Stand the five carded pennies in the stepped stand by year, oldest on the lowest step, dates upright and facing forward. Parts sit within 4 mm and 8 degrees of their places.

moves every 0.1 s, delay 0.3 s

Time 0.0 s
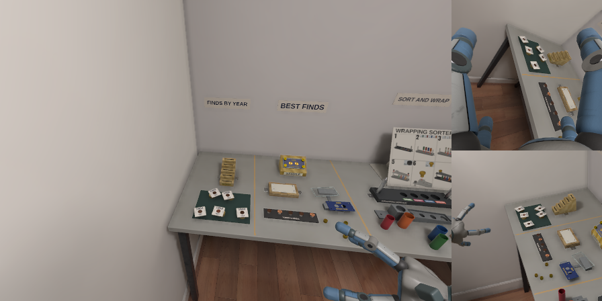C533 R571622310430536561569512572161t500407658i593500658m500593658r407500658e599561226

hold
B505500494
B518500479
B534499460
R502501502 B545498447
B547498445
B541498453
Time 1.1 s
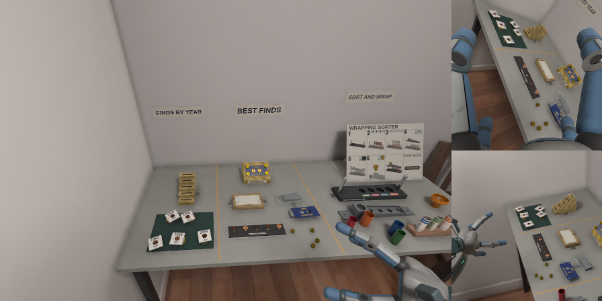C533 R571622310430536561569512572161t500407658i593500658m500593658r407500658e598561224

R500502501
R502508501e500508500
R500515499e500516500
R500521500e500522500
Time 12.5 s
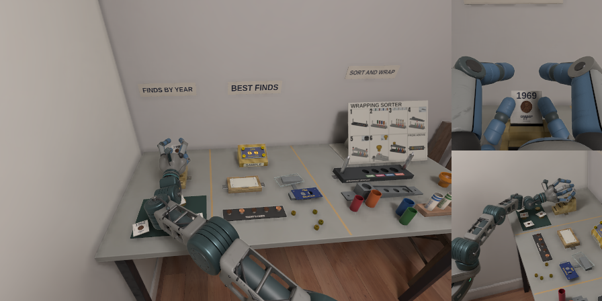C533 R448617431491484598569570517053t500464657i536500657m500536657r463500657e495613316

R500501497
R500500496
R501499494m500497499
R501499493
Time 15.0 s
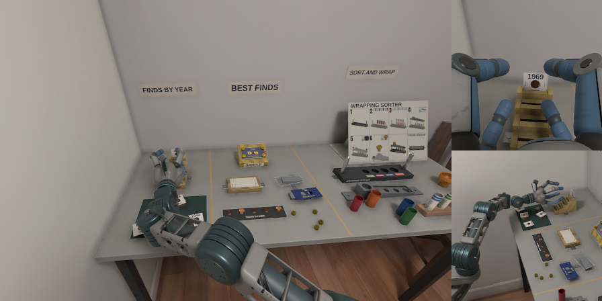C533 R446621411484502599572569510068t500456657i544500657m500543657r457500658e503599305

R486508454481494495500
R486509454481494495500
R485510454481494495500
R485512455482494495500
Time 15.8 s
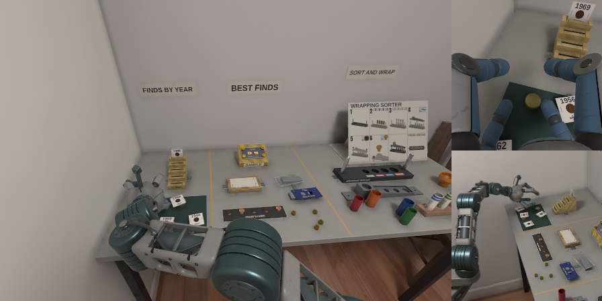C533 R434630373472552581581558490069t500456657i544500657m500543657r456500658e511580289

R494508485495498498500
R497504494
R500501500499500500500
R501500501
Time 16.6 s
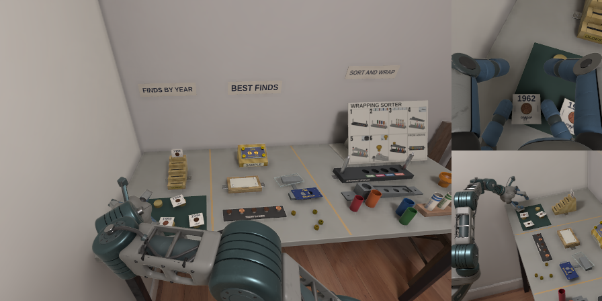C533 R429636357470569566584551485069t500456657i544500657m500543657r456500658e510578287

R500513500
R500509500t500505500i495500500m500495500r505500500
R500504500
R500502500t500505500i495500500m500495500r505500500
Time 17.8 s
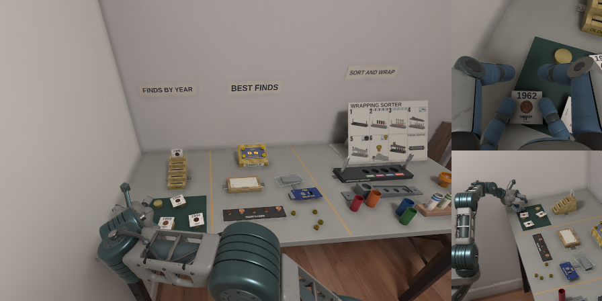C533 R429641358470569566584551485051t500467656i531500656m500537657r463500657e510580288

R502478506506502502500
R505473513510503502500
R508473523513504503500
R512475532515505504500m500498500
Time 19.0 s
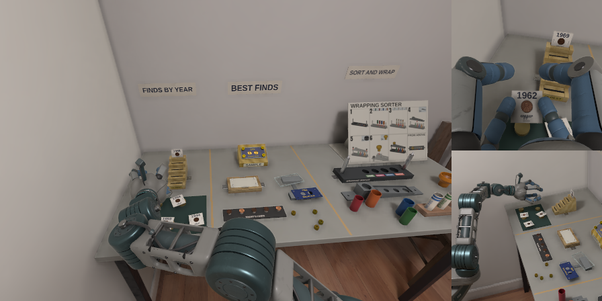C533 R438621385477533592577564497054t500464658i535500657m500537658r463500658e508583292

R512502544517505505500
R510503542516504504500m500496499
R508504537513504504500r504500499
R506505531511504503500
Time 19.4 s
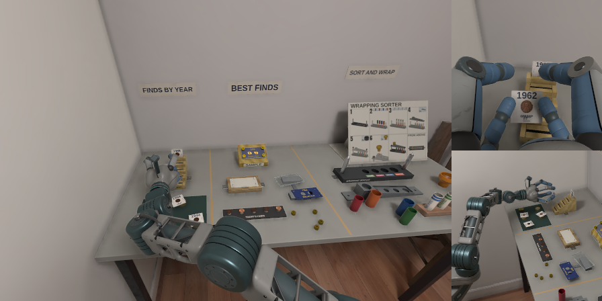C533 R444619405484509598573568506054t500464658i535500657m500537658r463500658e503594301

R504505522508502502500m500496498
R502504515505501501500r504500498
R500502507m500495498
R499501502r505500498
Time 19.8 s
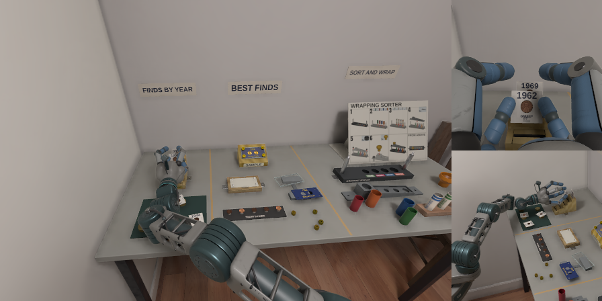C533 R448620421490489599570570515054t500464658i535500657m500537658r463500658e497608311

hold
Rr505500499
hold
R500501501
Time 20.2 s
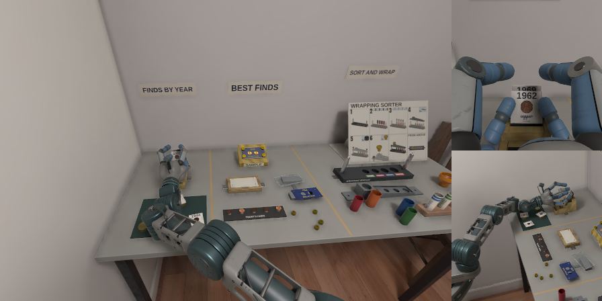C533 R449621425491484598570570517054t500464658i535500657m500537657r463500657e496612313

R500503502500499499500m500494499r506500499
R500504502t500498500i502500500m500496499r504500499
R500504500
R500503498
R500502496
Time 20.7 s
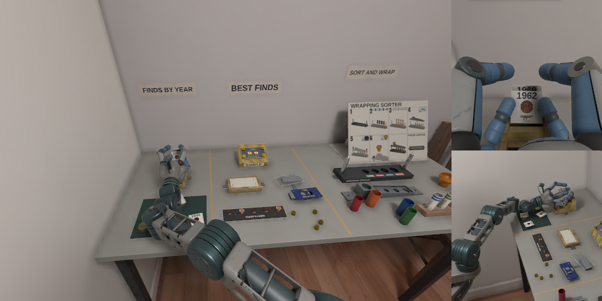C533 R448622425490484598570569518054t500464658i535500657m500537657r463500657e496612314

R501500495m500497499
R501499494
R501500493r503500499
R501501493
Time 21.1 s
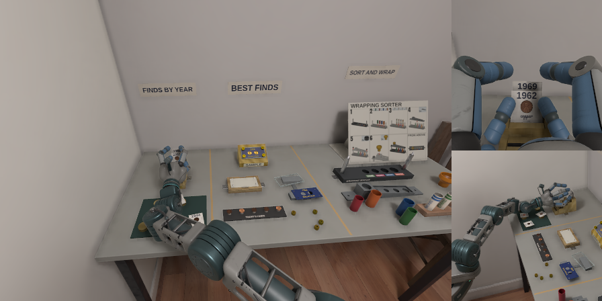C533 R448623425490484598570569518055t500462658i537500657m500537657r463500657e496613313

R500502495m500497499
R500504498
R500504499m500497499
hold
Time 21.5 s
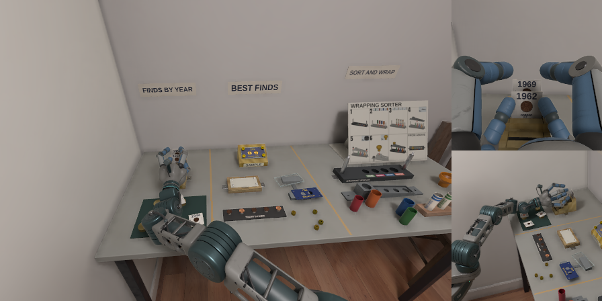C533 R449623422490484598570569518056t500462658i537500657m500537657r463500658e497612312

hold
hold
Rt500496500i504500500m500502500r500500499
Rr499500499
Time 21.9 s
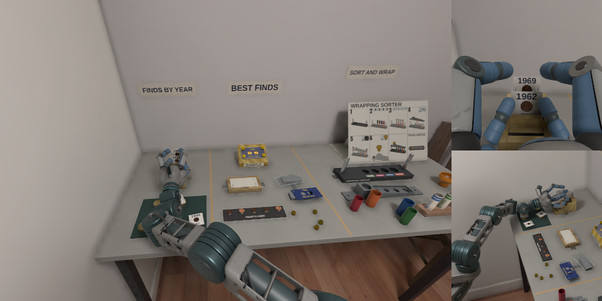C533 R449624422490484598570569518056t500462658i537500657m500537657r462500658e496613312

Rm500503500r498500499
Rm500503500
R501500499t500497500i503500500m500505500r495500500
R501498492498500500500i503500500r495500501
R501497483496501500500
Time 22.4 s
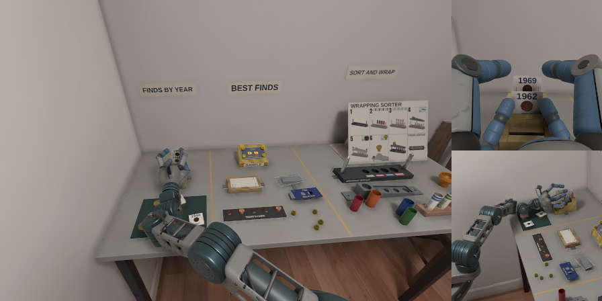C533 R449624421490484598570569518062t500459658i541500657m500539657r461500657e496612312

R502497473491502500500
R501499466486502500500
R502499461482502499500
R501502458480503499500
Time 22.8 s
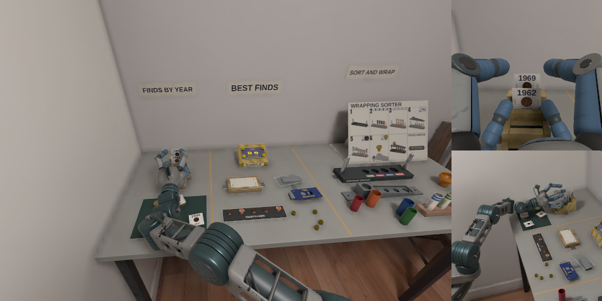C533 R449624417491489599570570515069t500456658i543500657m500543657r457500657e497610310

R501504457479503499500
R501505458479503499500
R502505459479503500500
R500507459479503500500
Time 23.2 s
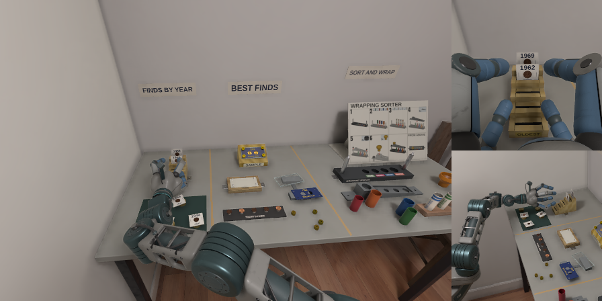C533 R449625400493514599571570495069t500456658i544500657m500544657r456500658e501597300

R500508458479503499500
R501509459480503499500
R501510461480503499500
R501511465481503499500
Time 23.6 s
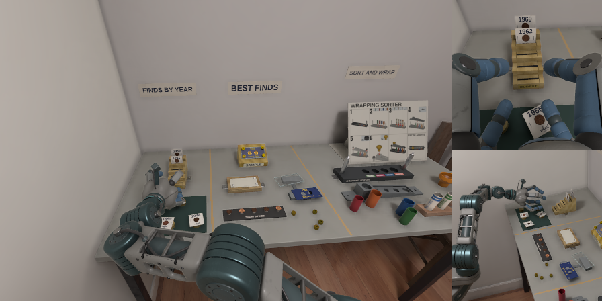C533 R450628383497542591571565473069t500456658i544500657m500544657r456500658e505587292

R500511472485503499500
R501511480490502500500
R500507489
hold
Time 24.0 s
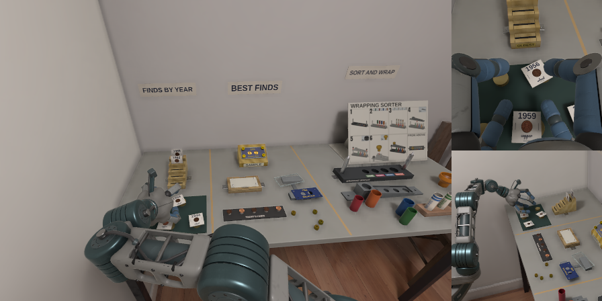C533 R451634366501565576570553452069t500456658i544500657m500544657r456500658e506581287

hold
hold
R500500500
R500504500
R500510500
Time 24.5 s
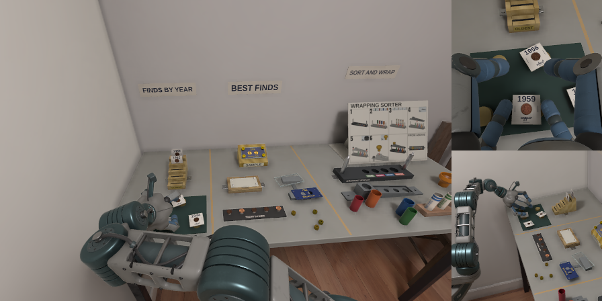C533 R451636363502568573569552450069t500456658i544500657m500544657r456500658e506581286

R500512500
R500511500
R500507500t500506500i495500500m500495500r505500500
R500504500
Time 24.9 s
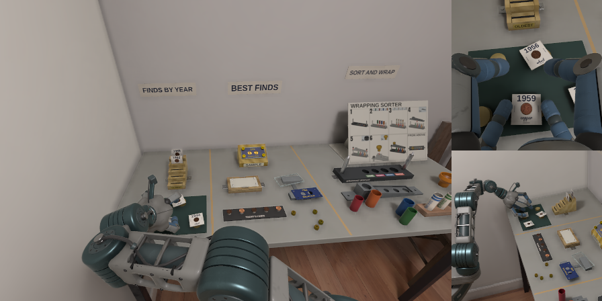C533 R451639363502568573569552450069t500456658i544500657m500544657r456500658e506581287

Rt500506500i495500500r505500500
Rt500504500i495500500m500496500r506500500
Rm500495500
R499502500t500504499i496500499m500495499r506500499
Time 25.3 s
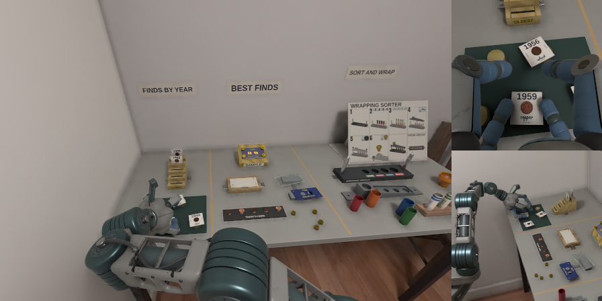C533 R451641363502568573569552450061t500461658i540500657m500541657r459500658e506583287

Rt500507498i491500497m500490497r509500497
Rt500500499i499500500m500496500r502500500
R499497500t500498501i502500501m500496500r501500500
R499490500501500500500t500496501
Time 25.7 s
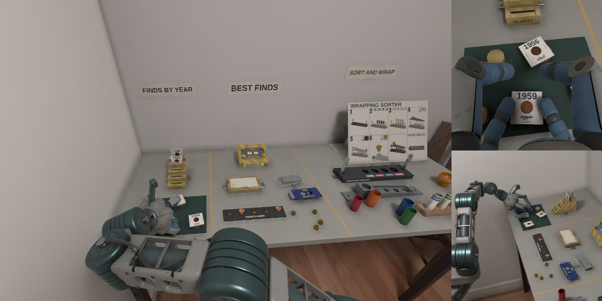C533 R451641363502568573569552450055t500465657i535500657m500539658r463500658e506583287

R499482504505500500500m500496500
R500476510510499500500
R500475519514498501500
R499477528516498501500r502500499
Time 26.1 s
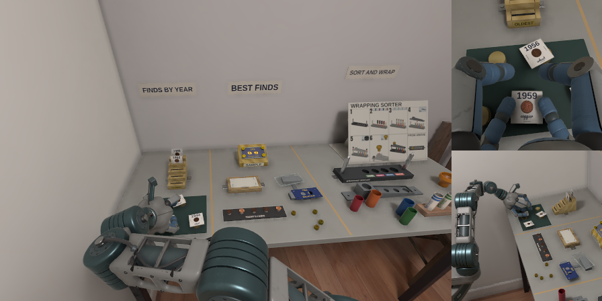C533 R451639363502568574570552451053t500464657i535500657m500536658r463500658e506582287

R500482535518498501500
R499487538519498500500r503500499
R500490540519498501500m500497499
R499493541519498501500
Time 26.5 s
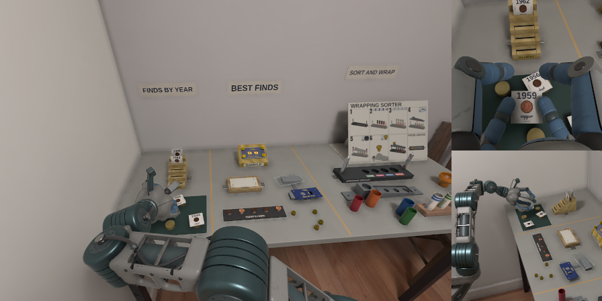C533 R450628372500552586570561463053t500464657i536500657m500536658r463500658e506582287

R500496542519497501500
R499498542519497500500r504500499
R500501542519497501500
R498503542518497501500
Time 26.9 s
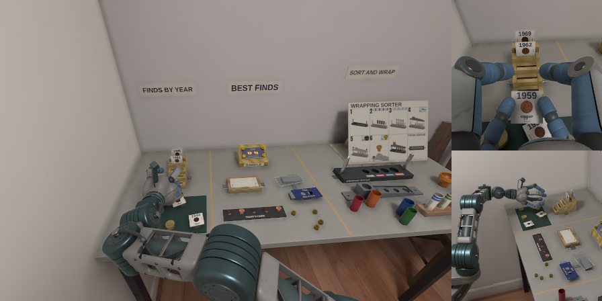C533 R450624389497527596570569483053t500464657i536500657m500536658r463500658e503588292

R499504539517498501500m500497498
R499505534515498500500
R499506527512498500500r504500499
R500505520508498501500r505500499
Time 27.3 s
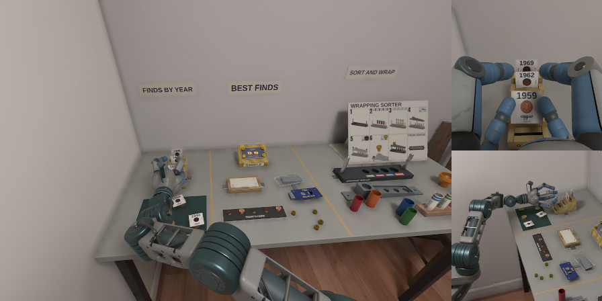C533 R449623407493502600570571503053t500464657i536500657m500536658r463500658e500598301

R499504512505499501500
R500502505502499500500
hold
hold
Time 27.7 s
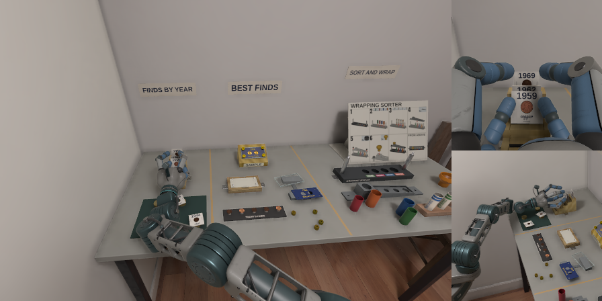C533 R449625417492487599570570515053t500464657i536500657m500536657r464500658e497610309

hold
Rm500496500r505500499
hold
hold
R500502501m500495499
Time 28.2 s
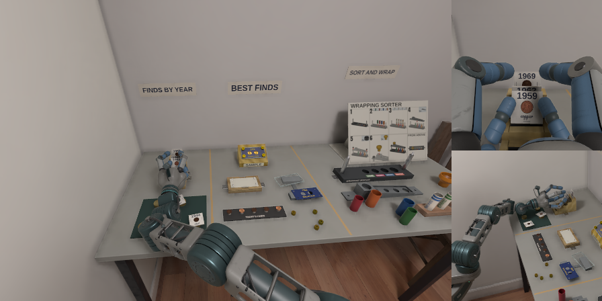C533 R449625418491486599570570516054t500464657i536500657m500537657r464500658e496611310

R499504503500499499500t500499500i502500500m500497499r503500499
R499505502r502500499
R501504500t500499500
R501502497r502500499
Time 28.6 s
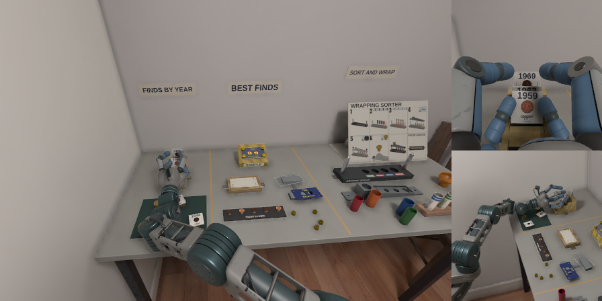C533 R449626418491486599570570516054t500464657i536500657m500537658r464500658e496611310

R501500496r502500499
R500499494499500500500m500498499
R500499493r502500499
R501500493r502500499
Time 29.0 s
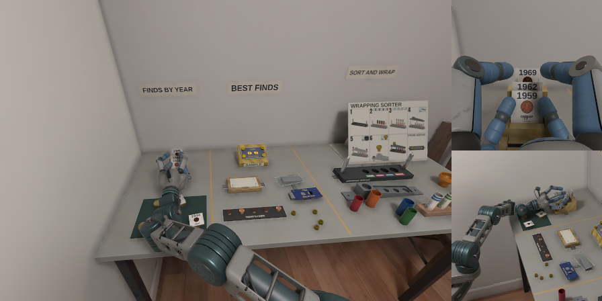C533 R449627418490486599570569517055t500463657i538500657m500536658r464500658e497611310

R501502494499500500500m500498499r502500499
R500503496m500498499
R500503498
hold
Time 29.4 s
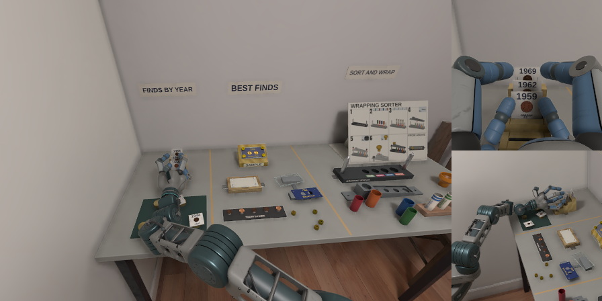C533 R449627416490487599570569516055t500463657i538500657m500537657r463500657e497610309

R500501500
hold
hold
hold
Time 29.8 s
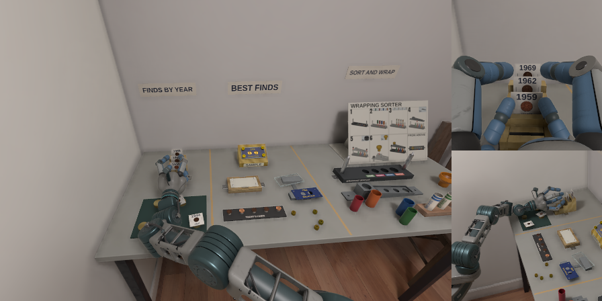C533 R449628415490488599570570516056t500463657i538500657m500537657r462500657e497611308

Rt500496500i504500500m500503500r499500500
Rr498500500
Ri503500500m500504500r497500500
Rm500503500
R501498496499499500500t500497500i503500500m500504500r495500500
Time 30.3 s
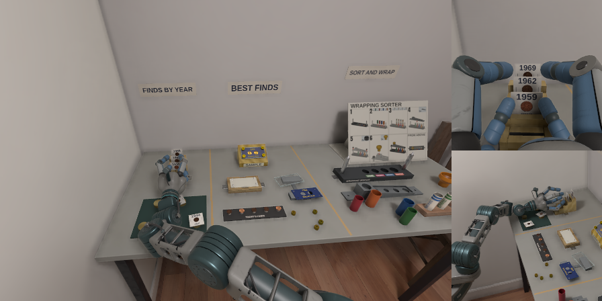C533 R449628415490488599570570516058t500461657i539500657m500538657r462500657e497611308

R502497490497498499500r496500500
R503496484493497498500
R503496482488495497500
R504497482485494496500
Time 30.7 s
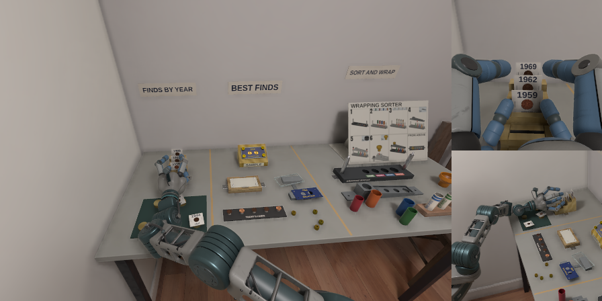C533 R449628414489489599570569516066t500458657i542500658m500542657r458500657e498610308

R505498482484493495500
R504500482484493495500
R504501483483493495500
R504502483483492495500
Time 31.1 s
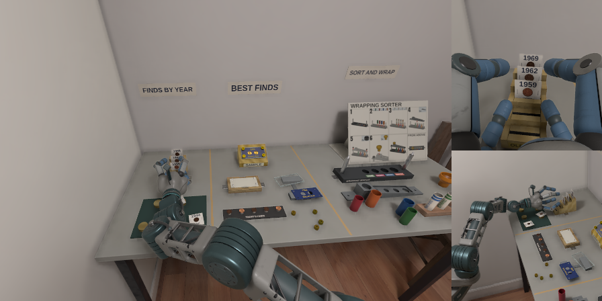C533 R450627406482506598573568509069t500456657i544500658m500544657r456500657e506598303

R505503483484492495500
R504504483484493496500
R503505484483493496500
R504506485483493495500
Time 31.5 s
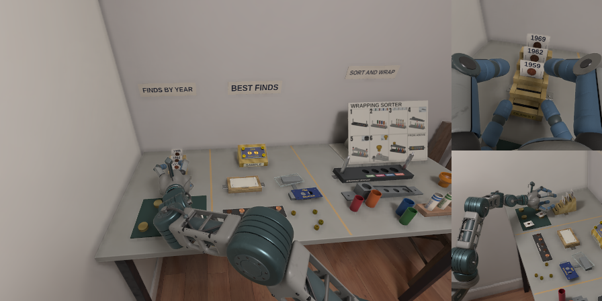C533 R452629399473530591577564502069t500456657i544500658m500544657r456500657e517585299

R505507485484492495500
R503508485485493496500
R503510487488495497500
R502509492492496498500
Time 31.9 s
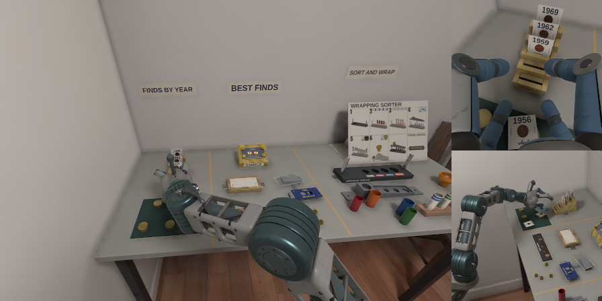C533 R453632392467552579581558496069t500456657i544500658m500544657r456500657e526578298

R501505497496498499500
hold
R499500499
hold
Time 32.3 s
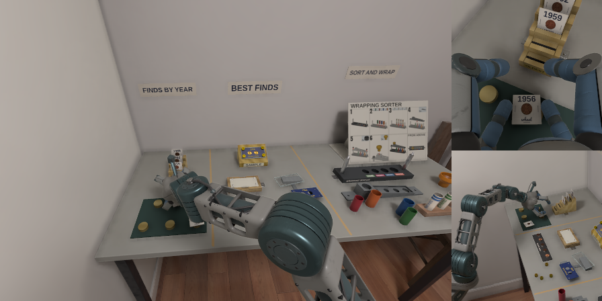C533 R454636387464564568584554493069t500456657i544500658m500544657r456500657e530575298

R500501500
R500506500
R500512500
R500512500
R500509500t500505500i495500500m500496500r505500500
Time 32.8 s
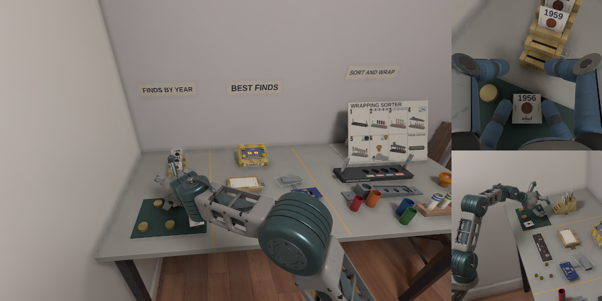C533 R454636387464565567584554493069t500456657i544500658m500544657r456500657e530575299

R500505500
R500503500t500505500i495500500m500496500r505500500
Rt500504500i495500500m500496500r505500500
Rt500503500m500495500r505500500
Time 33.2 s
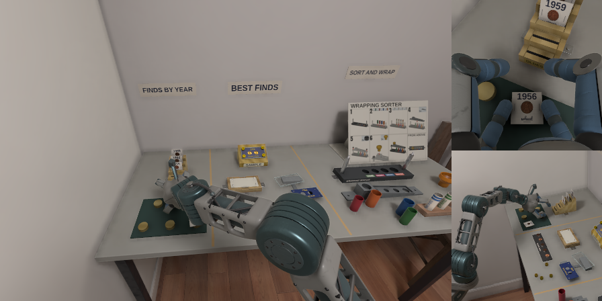C533 R454640387464565567584554493067t500457657i543500658m500543657r457500657e530576299

hold
R500502500i498500500m500498500r504500499
Rt500505499i493500498m500492498r509500497
R500500500t500508498i489500497m500487497r514500496
R500494500501501500500t500508497i488500496m500486496r514500496
